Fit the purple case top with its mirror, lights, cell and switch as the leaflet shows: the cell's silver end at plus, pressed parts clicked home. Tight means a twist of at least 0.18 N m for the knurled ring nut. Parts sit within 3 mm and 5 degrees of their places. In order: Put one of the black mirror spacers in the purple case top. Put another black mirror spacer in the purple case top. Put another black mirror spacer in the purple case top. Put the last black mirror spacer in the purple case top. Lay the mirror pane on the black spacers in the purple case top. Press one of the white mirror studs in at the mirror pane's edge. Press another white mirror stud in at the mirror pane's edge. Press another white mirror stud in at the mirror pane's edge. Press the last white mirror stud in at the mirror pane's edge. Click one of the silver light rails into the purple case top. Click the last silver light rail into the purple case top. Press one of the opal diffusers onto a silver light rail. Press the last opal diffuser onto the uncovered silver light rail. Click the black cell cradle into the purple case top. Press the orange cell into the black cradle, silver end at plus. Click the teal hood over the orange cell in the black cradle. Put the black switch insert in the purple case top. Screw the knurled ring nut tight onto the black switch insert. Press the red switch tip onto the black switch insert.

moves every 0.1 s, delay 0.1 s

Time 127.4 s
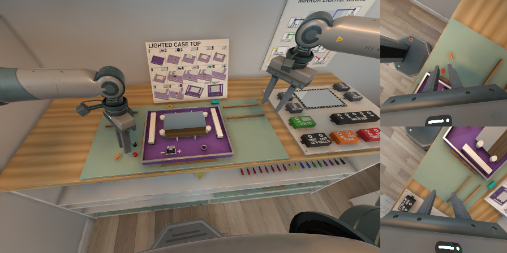C551 R580604359500600500441500581050e644533303 L434627323486597479426504567027e368547304

L473533496498488506500
L488536498
L496528499
L499516499
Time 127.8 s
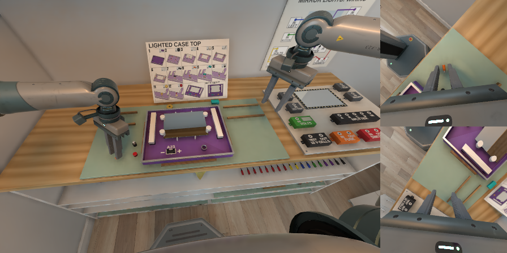C551 R580604359500600500441500581050e645533303 L425636322483595474417501555027e364552300

hold
L500501499
hold
hold
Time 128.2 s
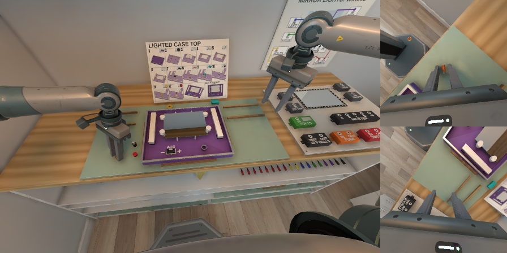C551 R580604359500600500441500581050e645533303 L425640322483595474417500555027e364555300

L500499499500500500473
hold
hold
hold
L500493499
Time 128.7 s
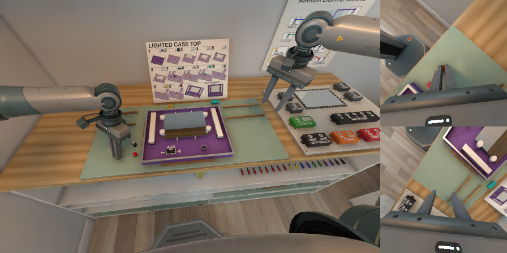C551 R580604359500600500441500581050e645533303 L425640322483595474417500555009e364554300

L499482499
L503470500500502500500e502480502
L510462500500505499500
L524467502501511499500
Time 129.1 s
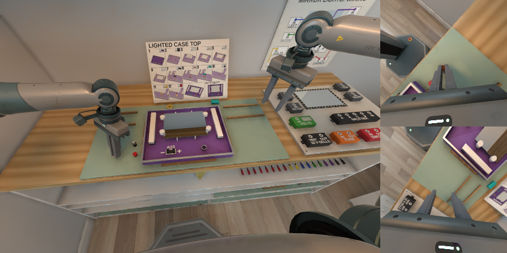C551 R580604359500600500441500581050e645533303 L425635322483595474417500556009e364551300

L540480503501519499500
L553492505501525499500
L558499506501528499500
L559501506501528499500
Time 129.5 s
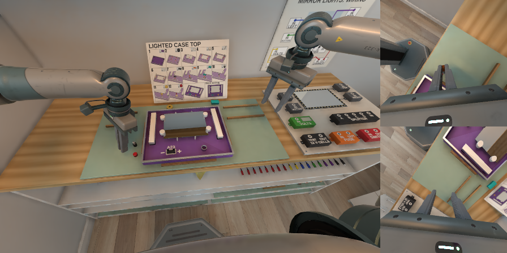C551 R580604359500600500441500581050e645534303 L438627323479596479430500572009e374547309

L559501506501528499500e558498534
L559500505500528500500
L559500505500528501500
L554503505500526501500
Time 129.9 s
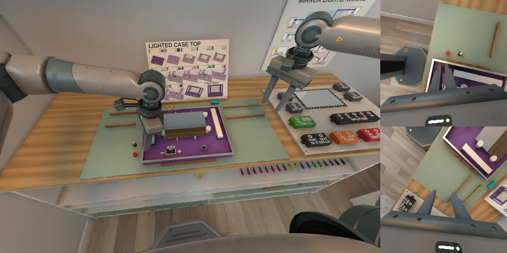C551 R580604359500600500441500581050e644534303 L456627325474596487456500590009e395546321

L545508504500522501500
L531514502500515500500
L517518501500508500500
L506516500
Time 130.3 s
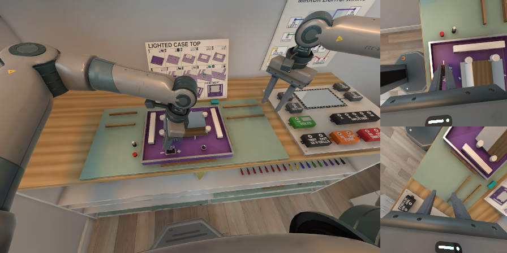C551 R580604359500600500441500581050e644533303 L476630327469595496487500599009e414548328

hold
L500503499
hold
L500500499500501500500
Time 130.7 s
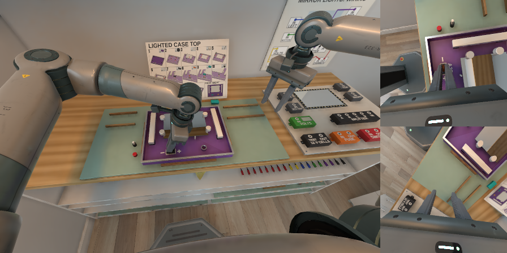C551 R580604359500600500441500581050e644533303 L478634328469595497490500599009e416551329

L499499499
hold
hold
hold
hold
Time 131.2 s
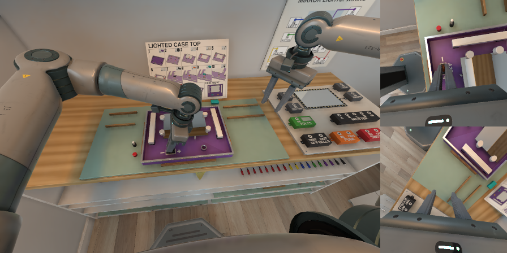C551 R580604359500600500441500581050e644533303 L478634328469595497491500600009e416551329

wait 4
L499503498
L500507498500499500500
L500510498
L500510499
L500507499
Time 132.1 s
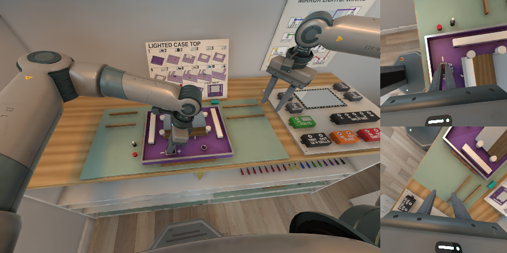C551 R580604359500600500441500581050e644533303 L478636328469595496490500599009e417552329

hold
hold
hold
L500503499500500499510
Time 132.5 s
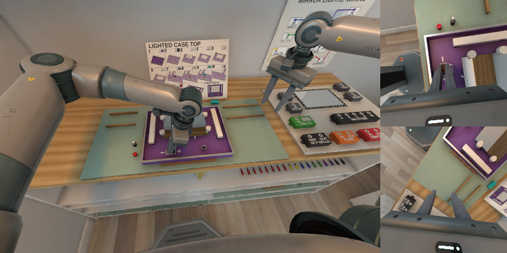C551 R580604359500600500441500581050e644533303 L478637328468595497490500599009e417553329

hold
hold
hold
L498494498
